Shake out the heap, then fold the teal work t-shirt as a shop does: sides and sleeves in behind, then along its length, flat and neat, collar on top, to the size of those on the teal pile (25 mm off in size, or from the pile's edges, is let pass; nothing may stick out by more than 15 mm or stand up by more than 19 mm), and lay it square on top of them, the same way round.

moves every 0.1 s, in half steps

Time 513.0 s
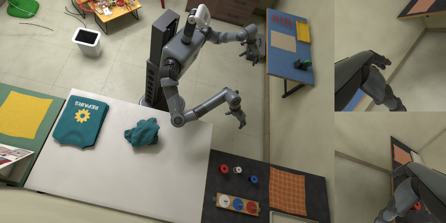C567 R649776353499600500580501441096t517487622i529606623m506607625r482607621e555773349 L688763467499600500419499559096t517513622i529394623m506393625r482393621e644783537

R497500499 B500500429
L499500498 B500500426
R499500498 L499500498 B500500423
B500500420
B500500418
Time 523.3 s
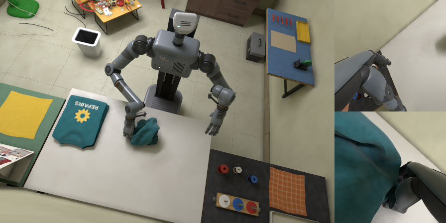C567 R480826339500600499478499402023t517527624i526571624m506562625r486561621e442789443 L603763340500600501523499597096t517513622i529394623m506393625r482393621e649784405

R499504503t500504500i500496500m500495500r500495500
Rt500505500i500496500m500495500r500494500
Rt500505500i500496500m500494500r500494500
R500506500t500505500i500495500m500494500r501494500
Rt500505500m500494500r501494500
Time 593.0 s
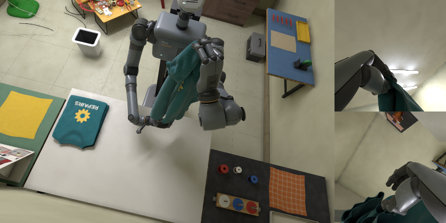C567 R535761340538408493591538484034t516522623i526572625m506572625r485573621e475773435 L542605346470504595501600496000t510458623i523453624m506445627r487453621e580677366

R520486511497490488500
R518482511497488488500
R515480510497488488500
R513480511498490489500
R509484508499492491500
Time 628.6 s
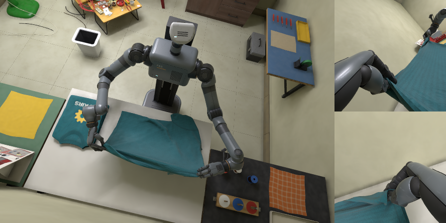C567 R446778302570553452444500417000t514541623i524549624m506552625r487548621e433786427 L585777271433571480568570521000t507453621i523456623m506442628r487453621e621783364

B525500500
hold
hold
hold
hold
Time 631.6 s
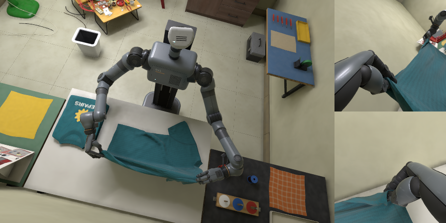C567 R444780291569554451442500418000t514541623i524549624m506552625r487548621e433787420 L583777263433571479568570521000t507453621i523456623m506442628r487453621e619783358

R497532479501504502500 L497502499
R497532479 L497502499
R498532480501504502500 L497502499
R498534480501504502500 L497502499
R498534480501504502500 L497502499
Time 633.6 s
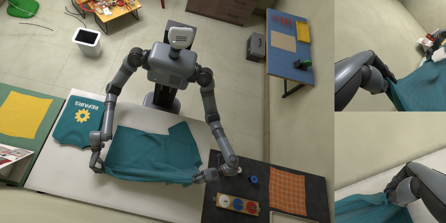C567 R442816273560559445433500426000t514541623i524549624m506552625r487548621e446793406 L578780263433571479568570521000t507453621i523456623m506442629r487453621e617785359

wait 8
Rt508535480i498479489m500489493r500502500
Rt505516492i500495497m500501497r499509500
Rt503491500i501514501m500513500r498521502
Rt502482501i502520501m500513500r499515500
Rt503480501i502521500m500517500
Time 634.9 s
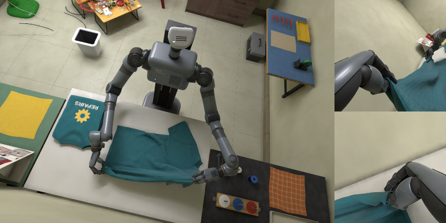C567 R442816273560559445432500426011t516534623i525561625m506562624r486565622e446793406 L578779263433571479568570521000t507453621i523456623m506442628r487453621e617785359

Rt501488500i501511499m500509500r499506499
Rt500496500i500503499
hold
Rt500501500 L498500501
Rt500501500
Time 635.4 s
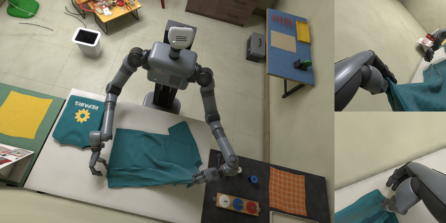C567 R442816273560559445432500426032t517522623i526571624m506571624r485571621e446793406 L578779263433571479568570521000t507453621i523456622m506442628r487453621e617785359

hold
hold
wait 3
R492492509
R481482520
R472472528
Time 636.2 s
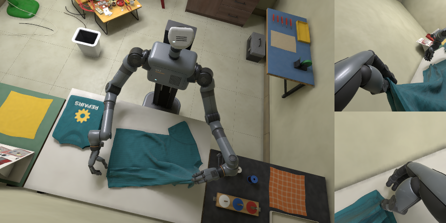C567 R440814275559559445432500426032t517523623i526571624m506571624r485571621e445793408 L577780263433571479568570521000t507453621i523456622m506442628r487453621e617785359

R470470529500498500500
R474474519497492506500
R484480509494484513500
R489482502492480518500
R491482501491478521500
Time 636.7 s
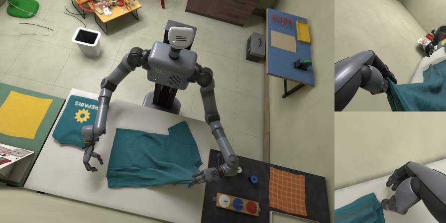C567 R434808279560562449440491420032t517523623i526571624m506571624r485571621e437789412 L577780263433571479568570521000t507453621i523456622m506442628r487453621e617785359

R491484501491476521500
R491484501491474521500
R493484500491476521500
R494486501491476521500
R494486501491476521500
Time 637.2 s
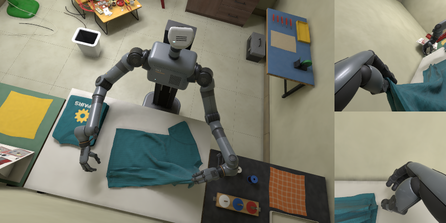C567 R432804280557570457464474410032t517523623i526571624m506571624r485571621e431781410 L577780263433571479568570521000t507453621i523456622m506442628r487453621e617785359

R493488500491476521500
R495488499491474521500
R496488500491474521500
R497488499490476522500
R497490499490476522500
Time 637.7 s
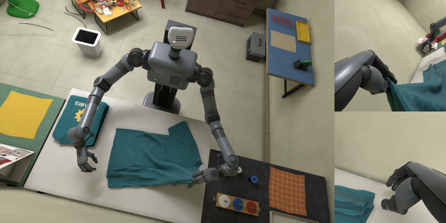C567 R431801280553577463489463408032t517523623i526571624m506571624r485571621e431777405 L577780263433571479568570521000t507453621i523456622m506442628r487453621e617785359

R496490498491476521500
R498490497491476521500
R499492498491476521500
R497492499491476521500
R496492498491476521500
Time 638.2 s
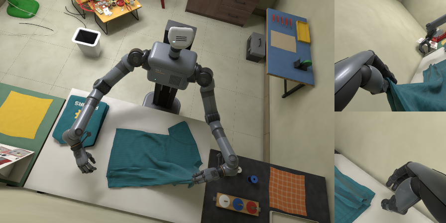C567 R430799279544584467522455413032t517523623i526571624m506571624r485571621e432772398 L577780263433571479568570521000t507453621i523456622m506442628r487453621e617785359

R498494497491476521500
R500496496491476521500
R500496496491476521500
R500496496491476521500
R500496496491476521500
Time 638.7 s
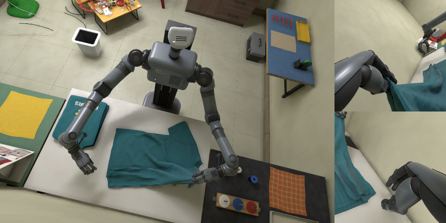C567 R429798278534589469550455426032t517523623i526571624m506571624r485571621e435765389 L577780263433571479568570521000t507453621i523456622m506442628r487453621e617785359

R500498496494482517500
R501498497495488512500
hold
R500500500
R500500500500498500500
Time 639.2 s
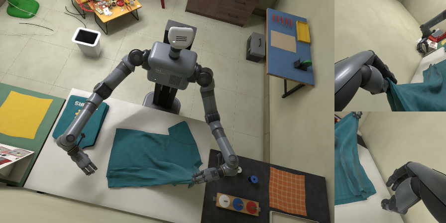C567 R429797278529591469561458433032t517523623i526571624m506571624r485571621e437761386 L577780263433571479568570521000t507453621i523456622m506442628r487453621e617785359

hold
hold
R500500500
hold
R503502498503506501500
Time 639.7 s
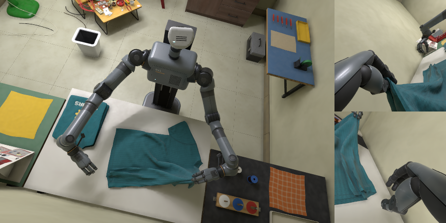C567 R429798277529591469561458433032t517523623i526571624m506571624r485571621e437761385 L577780263433571479568570521000t507453621i523456622m506442628r487453621e617785359

R509506492503512501500
R516512488504518502500
R522518483506526503500e489530529
R527520480506530503500
R532520479506530503500
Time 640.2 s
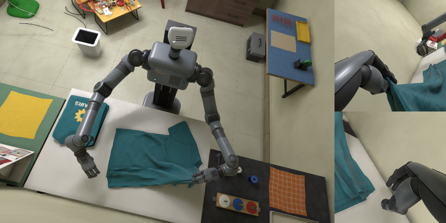C567 R434802273519593469546463419032t517523623i526571624m506571624r485571621e435768391 L577780263433571479568570521000t507453621i523456622m506442628r487453621e617785359

R532520479506530503500
R531520478505530501500
R531520478505530501500
R531520478506532503500
R529522479506532503500
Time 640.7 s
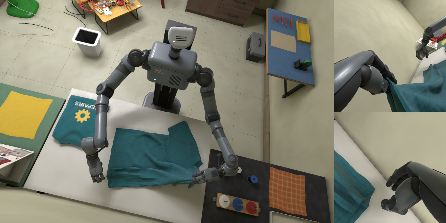C567 R441807267509595471524469408032t517523623i526571624m506571624r485571621e437773392 L577779263433571479568570521000t507453621i523456622m506442628r487453621e617785359

R529520479506530503500
R526518481506526503500
R519512485504520502500
R511508491503512501500
R505502497500506500500
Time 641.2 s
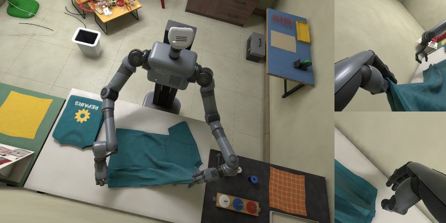C567 R447811263501597474504474403032t517523623i526571624m506571624r485571621e444776388 L577780263433571479568570521000t507453621i523456622m506442628r487453621e617785359

hold
hold
hold
R505506497504502500500t500501500i500501500r500499500
R513514490510504501500t500508499i500497500m500498500
R523520484514508501500t500501500i500499500
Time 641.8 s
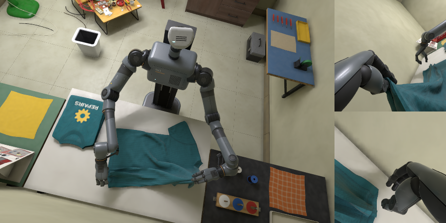C567 R449813262500597477502477403029t517525623i526571624m506571624r485570621e446776386 L577779263433571479568570521000t507453621i523456622m506442628r487453621e617785359

R530528480518510499500t500505499i500498500
R532530479518510499500t500498500
R530528480516508500500
R524520486514506501500
R516514491510506501500
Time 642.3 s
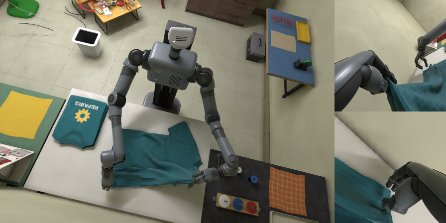C567 R456820257500600493494493400027t517526623i526569624m506569624r485570621e459770375 L577780263433571479568570521000t507453621i523456622m506442628r487453621e617785359

R507506496
hold
R498498501500500500500
hold
R500500500
